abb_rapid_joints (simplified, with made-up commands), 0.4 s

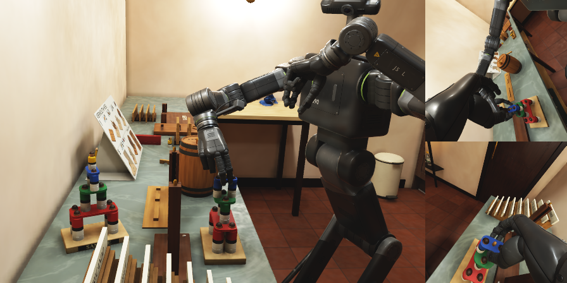R joints 72 -2 -65 55 88 -66 -21, 502 162 214, -22 13 -97, 30 95 6, 26, tips 15 24 124, 25 66 126, 6 66 126, -10 43 56, -22 42 51. L joints 77 74 -44 118 121 -77 -49, 358 241 421, 34 -11 -93, 3 99 -11, 35, tips 15 -22 124, 24 -72 126, 6 -72 125, -10 -40 66, -21 -39 60. Torso joints 390. Base. Camera 948 1042 602, -40 -87 -28, -91 40 5
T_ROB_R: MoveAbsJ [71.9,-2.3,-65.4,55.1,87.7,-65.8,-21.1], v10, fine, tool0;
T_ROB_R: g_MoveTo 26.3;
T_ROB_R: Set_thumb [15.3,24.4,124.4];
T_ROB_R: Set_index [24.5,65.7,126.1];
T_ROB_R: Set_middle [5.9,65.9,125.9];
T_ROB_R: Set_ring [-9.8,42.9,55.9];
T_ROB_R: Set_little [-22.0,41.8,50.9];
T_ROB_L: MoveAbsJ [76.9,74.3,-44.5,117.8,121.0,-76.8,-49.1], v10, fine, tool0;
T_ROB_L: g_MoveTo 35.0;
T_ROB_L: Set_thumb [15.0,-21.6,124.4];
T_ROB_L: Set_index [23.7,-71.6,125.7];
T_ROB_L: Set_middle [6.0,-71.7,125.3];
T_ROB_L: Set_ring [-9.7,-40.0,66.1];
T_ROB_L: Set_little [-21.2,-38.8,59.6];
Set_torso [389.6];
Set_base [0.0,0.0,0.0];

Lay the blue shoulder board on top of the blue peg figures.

T_ROB_R: g_MoveTo 32.3;
T_ROB_R: Set_thumb [15.2,21.1,124.5];
T_ROB_R: Set_index [24.6,69.7,126.1];
T_ROB_R: Set_middle [5.8,68.3,126.0];
T_ROB_R: Set_ring [-9.9,43.1,55.8];
T_ROB_R: Set_little [-21.3,41.0,51.5];
T_ROB_L: Set_thumb [14.9,-21.7,124.4];
T_ROB_L: Set_index [23.7,-71.7,125.7];
T_ROB_L: Set_middle [6.0,-71.8,125.2];
T_ROB_L: Set_ring [-9.8,-40.2,65.4];
T_ROB_L: Set_little [-21.1,-39.5,58.7];
Set_base [0.0,0.1,0.0];
